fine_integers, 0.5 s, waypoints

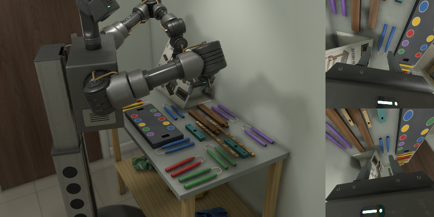R 484 124 199, -18 53 -83, -96 -30 1, 50. L 440 280 181, 0 0 -100, -96 -29 0, 46. Base. Camera 128 -1279 904, 12 87 -48, 99 -16 -4
48412,12422,19905,-21845,16178,6818,5030,43986,27966,18124,25262,-18660,-24,4562,0,0,0

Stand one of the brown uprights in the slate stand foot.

51087,19829,6850,-21210,15683,7489,5030,44003,27946,18121,25256,-18655,-32,4562,2,0,2
